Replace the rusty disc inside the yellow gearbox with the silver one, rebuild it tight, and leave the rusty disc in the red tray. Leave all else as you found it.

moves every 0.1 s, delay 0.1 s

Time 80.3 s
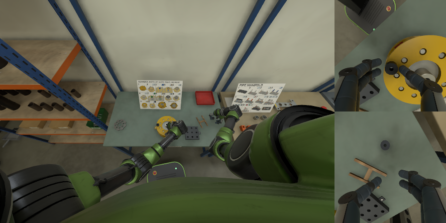C560 R607728356500600500582500443035t500473646i512525647m488526647e571651278 L511731329500600497446502584035t500527645i512474646m488474647e463652254 E489560

L498500500503574499500
L499500501503569499500
L499500502503556498500t500495500i500504500m500505500
L500499502503540498500t500499500
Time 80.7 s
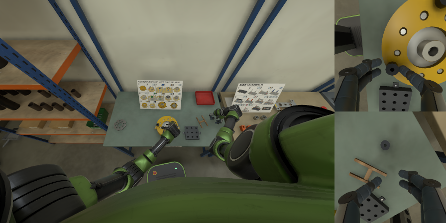C560 R607728356500600500582500443035t500473646i512525647m488526647e571651279 L511731328499600498514502599035t500527645i512474646m488474647e456655248 E489560

L500499501502523498500t500501500i500504500m500505500
L499499500501511499500t500502500i500504500m500505500
Li500504500m500505500
Li500504500m500505500
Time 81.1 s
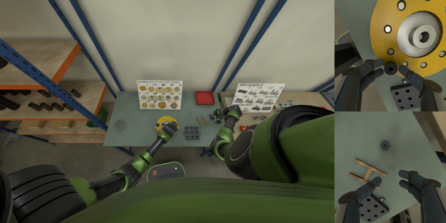C560 R607728356500600500582500443035t500473646i512525647m488526647e571651278 L511731329500600500540500592029t500526646i512480646m488481647e453655246 E489560

Li500504500m500505500
Li500504500m500505500
Li500504500m500501500
Li500504500
Lt500499500i500499500m500502499
Lt500489497i500507498m500510497
Lt500477491i500516493m500519492
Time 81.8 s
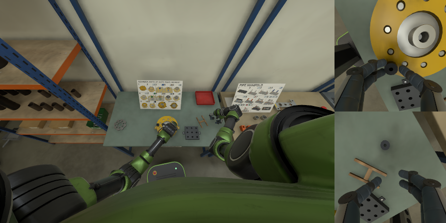C560 R607728356500600500582500443035t500473646i512525647m488526647e571651279 L511731329500600500540500591025t500526646i512484647m488484647e453655246 E489560

Lt500468484i500525488m500527487
L500499499500491500500m500526487
L500499499500474500500t500477490i500518492m500522490
L500499498500457500500t500479491i500517492m500521490
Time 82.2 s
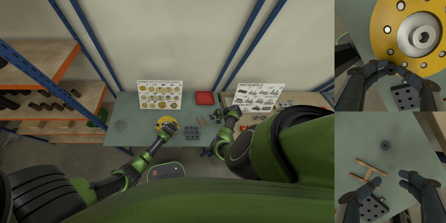C560 R607728356500600500582500443035t500473646i512525647m488526647e571651278 L511731329500600499539501592017t500521644i512487645m488486646e453655246 E489560

L500499498501443500500
L500499499501432501500t500475489i500519491m500524489
L500498499501424501500t500472486i500521490m500526487
L500498500501420501500t500470485i500523489m500527486
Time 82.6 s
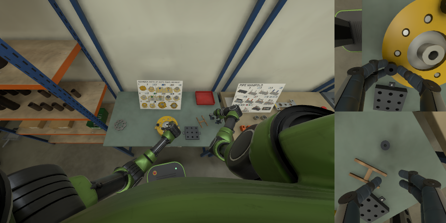C560 R607728356500600500582500443035t500473646i512525647m488526647e571651278 L511731329501600498475502597017t500521644i512487645m488487646e460654251 E489560

L500498500501419501500
L500498500501419502500
L499498500500419502500
L499498500500419502500
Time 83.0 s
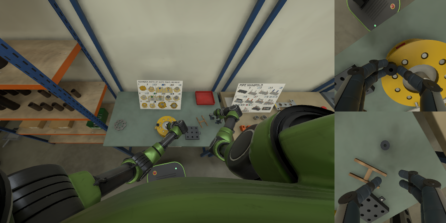C560 R607728356500600500582500443035t500473646i512525647m488526647e571651279 L512731329502600500414502551016t500521643i512488645m488487646e469650260 E489560

L499498500499419502500
L498498499499419501500
L498498499499419501500
L498498499498419500500
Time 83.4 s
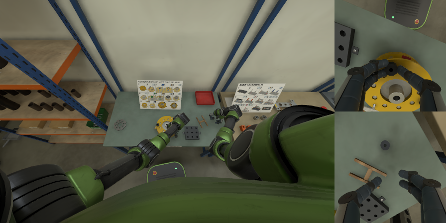C560 R607728356500600500582500443035t500473646i512525647m488526647e571651278 L512731329501600501407501464016t500521644i512488645m488487646e476642273 E489560

L498498499498419500500
L498498498498419500500
L498498498498419499500
L498498498499419499500
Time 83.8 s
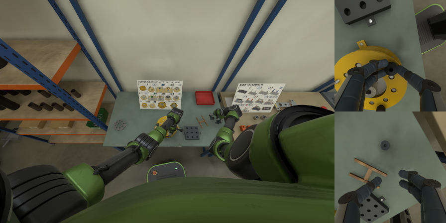C560 R607728356500600500582500443035t500473646i512525647m488526647e571651278 L511731329499600502480501402016t500521643i512488645m488487646e471641278 E489560

L498498497499419499500
L498498497499419499500
L498498497499419498500
L499498497500419498500
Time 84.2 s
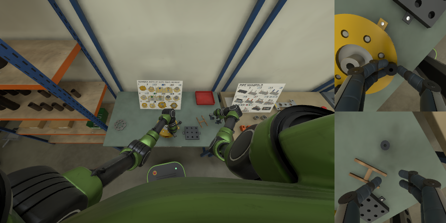C560 R607728356500600500582500443035t500473646i512525647m488526647e571651278 L511731329498600501564502423016t500521643i512488645m488487646e461649268 E489560

L499498497500419498500
L499498497501419498500
L500498497501423498500
L500498497501429498500
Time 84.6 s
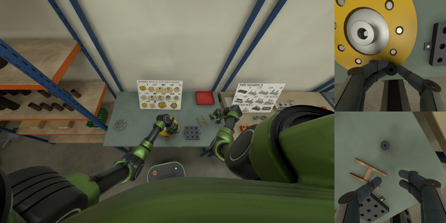C560 R607728356500600500582500443035t500473646i512525647m488526647e571651278 L511731329498600499600502502016t500521644i512488645m488487646e454654253 E489560

L500498497502437498500t500478491i500516493m500520491
L501498498502454498500t500493498i500505498m500506498
L501498498502470499500t500501500i500499500m500499500
Lt500502500i500498500m500498500
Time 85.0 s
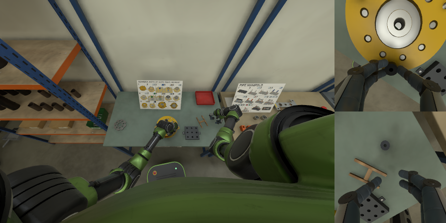C560 R607728356500600500582500443035t500473646i512525647m488526647e571651278 L511731329499600499581501559017t500521644i512487646m488487646e452655247 E489560

Lt500503500i500498500m500497500
Lt500504500i500496500m500496500
Lt500506501i500491500m500490500
L499500499t500504501i500489500m500492500
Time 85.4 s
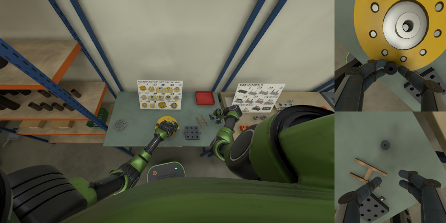C560 R607728356500600500582500443035t500473646i512525647m488526647e571651279 L511731329500600500572500569025t500525644i512483646m488483647e452655246 E489560

Lt500500501i500493500m500494500
hold
hold
hold
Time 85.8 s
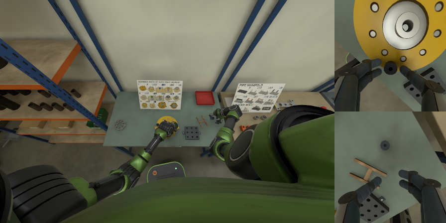C560 R607728356500600500582500443035t500473646i512525647m488526647e571651278 L511731329500600500572500569035t500527645i512474646m488475647e452655246 E489560

hold
L498499499500517500500
L498498499500535500500
L498497499500552499500
L500497500500564499500
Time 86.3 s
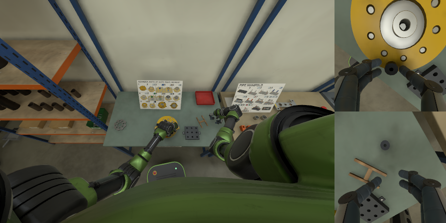C560 R607728356500600500582500443035t500473646i512525647m488526647e571651279 L511731329499600500581501558035t500527645i512474646m488475647e452655247 E489560

L501496500500572499500
L501496501500577499500
L501497501499580498500
L501498500499581499500
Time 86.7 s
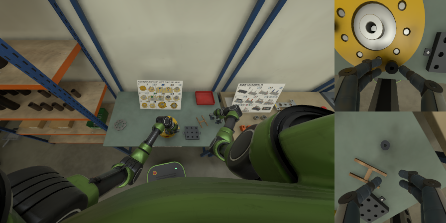C560 R607728356500600500582500443035t500473646i512525647m488526647e571651278 L511730329498600501599502487035t500527645i512474646m488475647e455653256 E489560

L501498499498581499500
L500498498498581500500
L500498498498580501500
L500498498499580501500
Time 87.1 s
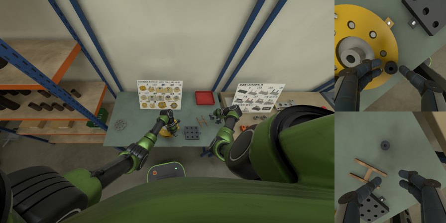C560 R607728356500600500582500443035t500473646i512525647m488526647e571651278 L511730329500600502552501414035t500527645i512474646m488475647e463647271 E489560

L499498498499580501500
L499498498499581501500
L499498497499581502500
L499498497500581502500
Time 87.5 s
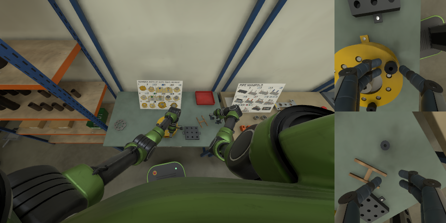C560 R607728356500600500582500443035t500473646i512525647m488526647e571651278 L511730329502600501455501411035t500527645i512474646m488475647e474640278 E489560

L499498497501581502500
L498499498501581502500
L498499498501581502500
L498499499501581502500
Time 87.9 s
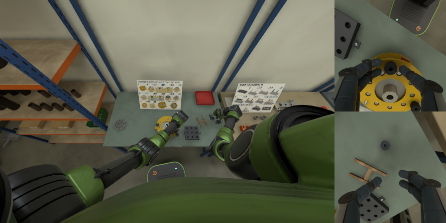C560 R607728356500600500582500443035t500473646i512525647m488526647e571651278 L511730329502600500405502468035t500527645i512474646m488475647e475642272 E489560

L498498499502581501500
L498498499502581501500
L497499499502581500500
L498500499502581500500
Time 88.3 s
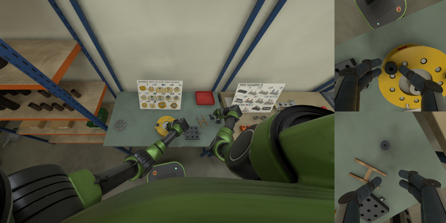C560 R607728356500600500582500443035t500473646i512525647m488526647e571651278 L511730329501600498422502563035t500527645i512474646m488475647e465651257 E489560

L498501500503579499500
L498501500503574499500
L499500501503568499500m500501500
L499499501503555499500t500496501i500504501m500505500
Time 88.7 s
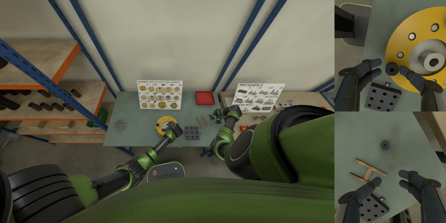C560 R607728356500600500582500443035t500473646i512525647m488526647e571651279 L511731328499600497488503599035t500527645i512474646m488475647e458654249 E489560

L499499501503538498500
L500499501502522498500t500495500i500504500m500505500
Lt500500499i500506500m500505500
Li500506500m500505500
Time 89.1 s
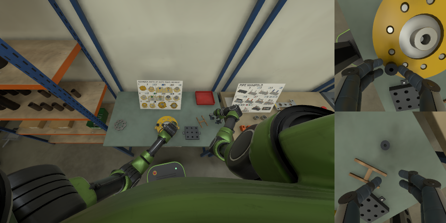C560 R607728356500600500582500443035t500473646i512525647m488526647e571651278 L511731329500600500539500592028t500524646i512478647m488480647e453655246 E489560

Lm500505500
L499499499t500501500i500505500m500505500
Li500506500m500505500
L499499499500496500500i500506500m500501500
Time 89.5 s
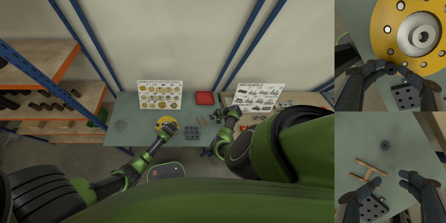C560 R607728356500600500582500443035t500473646i512525647m488526647e571651279 L511731329500600500541500591024t500525645i512484647m488484647e453656246 E489560

L499499499500481500500i500501499m500502499
L500499499500464500500t500485495i500511495m500512495
L500500499500448500500t500474489i500519490m500521490
L500499500501436501500t500474489i500519491m500521491
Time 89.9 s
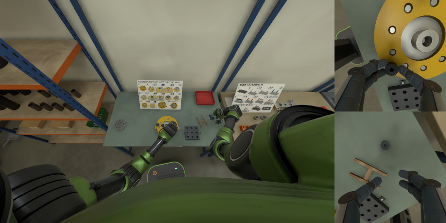C560 R607728356500600500582500443035t500473646i512525647m488526647e571651279 L511731329500600499525501597020t500524645i512487646m488486647e454655246 E489560

L500499500501427501500t500473488i500519491m500522490
L500498500501422501500t500471486i500521489m500524488
L500498500501420501500t500468484i500524488m500527486
L499498500501419502500t500469484
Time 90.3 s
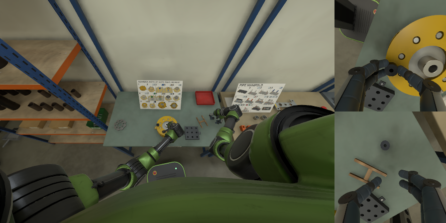C560 R607728356500600500582500443035t500473646i512525647m488526647e571651278 L511731329501600499452502588016t500522644i512489645m488487646e461653253 E489560

L499498501500419502500
L498498501500419502500i500523488
L498498500499419501500
L497498500499419501500
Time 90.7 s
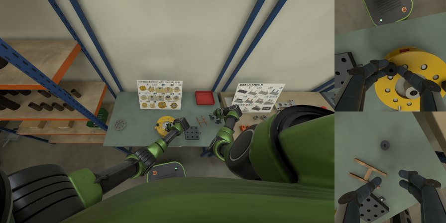C560 R607728356500600500582500443035t500473646i512525647m488526647e571651279 L511731329501600501400501506016t500521644i512489645m488487646e474644269 E489560

L497498500499419501500
L497498500498419501500
L496498499498419500500
L496498499498419500500
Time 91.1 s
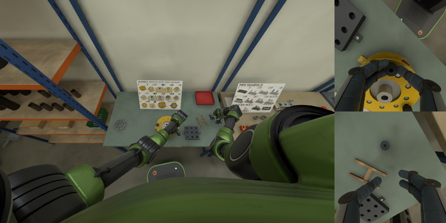C560 R607728356500600500582500443035t500473646i512525647m488526647e571651278 L511731329501600502425502434016t500521644i512489645m488487646e476640277 E489560

L496498498498419499500
L496498498498419499500
L496498497499419499500
L497498497499419499500
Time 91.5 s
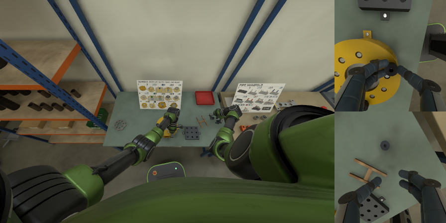C561 R607728356500600500582500443035t500473646i512525647m488526647e570651278 L511731329499600502505502400016t500521644i512489645m488487646e469642277 E489560

L497498496499419498500
L498498496499419498500
L498498496500419498500
L498498496500419498500
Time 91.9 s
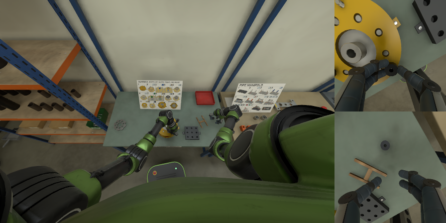C561 R607728356500600500582500443035t500473646i512525647m488526647e571651278 L511731329498600500587502451016t500521644i512489645m488487646e458651261 E489560

L499498496501421498500
L499498496501427498500
L500498496502433498500t500472486i500521489m500525487
L500498497502447498500t500487495i500510496m500512495
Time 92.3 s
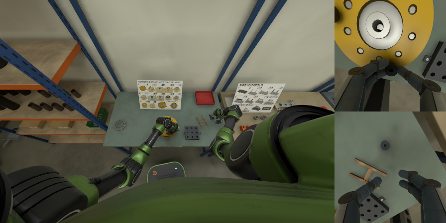C561 R607728356500600500582500443035t500473646i512525647m488526647e571651278 L510731329497600499597503525016t500521644i512489645m488487646e454654251 E489560

L500498497502463498500t500501500i500499500m500499500
L501498498502480498500t500501500i500498500m500498500
Lt500502500i500497500m500497500
Lt500503500i500497500m500496500
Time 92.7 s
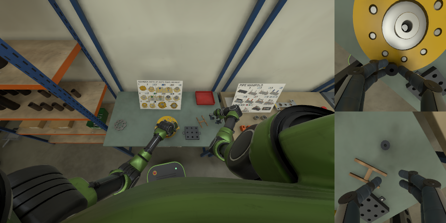C560 R607728356500600500582500443035t500473646i512525647m488526647e571651278 L511731329499600499574501567021t500524644i512487646m488485646e452655246 E489560

Lt500505500i500490500m500490500
Lt500505501i500488500
L499499499500499500500t500502501
Lt500498501i500495500
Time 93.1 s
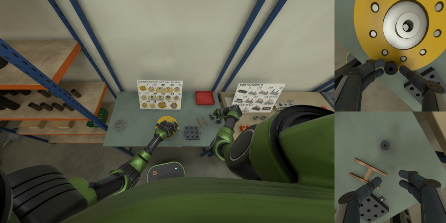C560 R607728356500600500582500443035t500473646i512525647m488526647e571651278 L511731329500600500572500569035t500529644i512477646m488477646e452656246 E489560

Li500499501
hold
L499499499500506500500
L499499499500522500500
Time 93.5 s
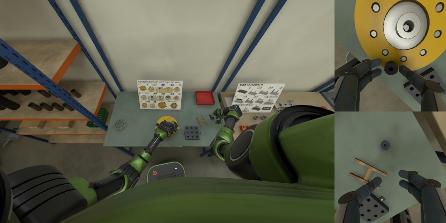C560 R607728356500600500582500443035t500473646i512525647m488526647e571651279 L511731329500600500572500569035t500527645i512474647m488475646e452656246 E489560

L499498499500539500500
L499497499500554500500
L499496500500565499500
L500496501500573499500
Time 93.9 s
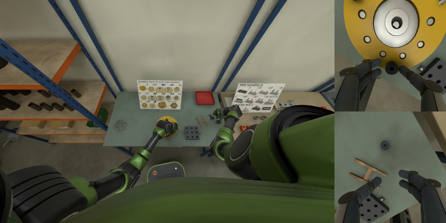C560 R607728356500600500582500443035t500473646i512525647m488526647e571651279 L511730329498600499594502534035t500526645i512474647m488475646e453655251 E489560

L501497501500577498500
L501498500499578498500
L501498500499579499500
L501498499499579499500
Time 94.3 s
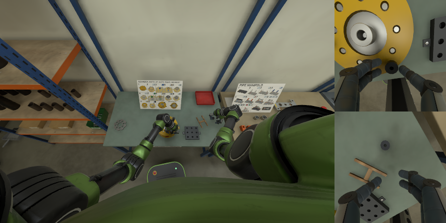C560 R607728356500600500582500443035t500473646i512525647m488526647e571651278 L511730329499600501592501462035t500526645i512474647m488475646e457652260 E489560

L500498499499579500500
L500498498498578501500
L499498498499578501500
L499498497499579501500
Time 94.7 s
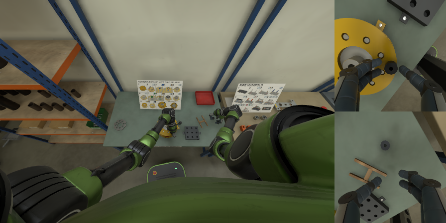C560 R607728356500600500582500443035t500473646i512525647m488526647e571651278 L511730329501600501519501402035t500526645i512474647m488475646e468643276 E489560

L499498497499579502500
L499498497500579502500
L499498498500579502500
L499499498500579502500
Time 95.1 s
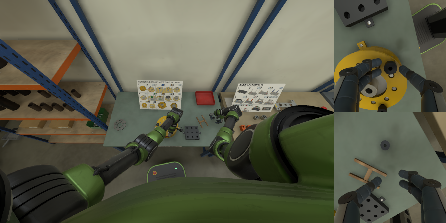C560 R607728356500600500582500443035t500473646i512525647m488526647e571651278 L511730329502600501437502422035t500526645i512474647m488475646e475640276 E489560

L499499498501579502500
L499499498501579502500
L498499498501579501500
L497499499502579501500
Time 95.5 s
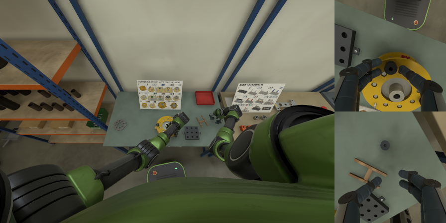C560 R607728356500600500582500443035t500473646i512525647m488526647e571651278 L511730329502600499401501488035t500526645i512474647m488475646e475644270 E489560

L497499499502579501500
L497499499502579501500
L498500499502579500500
L498501499502577500500
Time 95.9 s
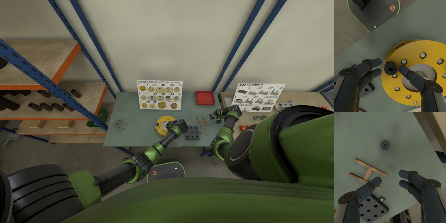C560 R607728356500600500582500443035t500473646i512525647m488526647e571651278 L511730329500600498427502568035t500526645i512474647m488475646e466651257 E489560

L499501499502574499500
L499500500503566499500t500496500i500506499m500504500
L499499501503549498500
L500499501503530498500t500501500i500505500m500504500
